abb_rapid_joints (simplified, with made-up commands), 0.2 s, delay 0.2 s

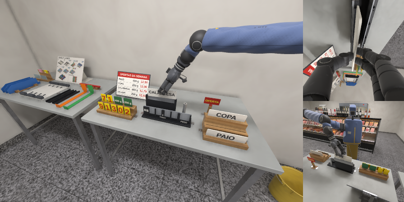R joints 119 36 -111 99 -51 24 -1, 847 -46 1058, 16 47 -87, -96 27 -3, 0, tips 0 -9 175, 15 12 177, -15 12 178. Torso joints 575. Base. Head 2 32. Camera 147 -2 1413, 85 3 -53, 4 -100 0
MoveAbsJ [118.9,35.9,-111.0,99.4,-50.8,24.0,-1.2], v10, fine, tool0;
g_MoveTo 0.0;
Set_thumb [0.0,-9.1,175.2];
Set_index [15.2,11.6,177.5];
Set_middle [-15.2,11.9,177.6];
Set_torso [575.0];
Set_base [0.0,0.0,0.0];
Set_head [2.1,31.8];

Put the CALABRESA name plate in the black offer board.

MoveAbsJ [119.0,35.2,-111.2,99.4,-51.0,22.1,-0.7], v20, fine, tool0;
Set_thumb [0.0,3.8,169.9];
Set_index [15.2,-1.1,171.7];
Set_middle [-15.2,-3.0,170.8];
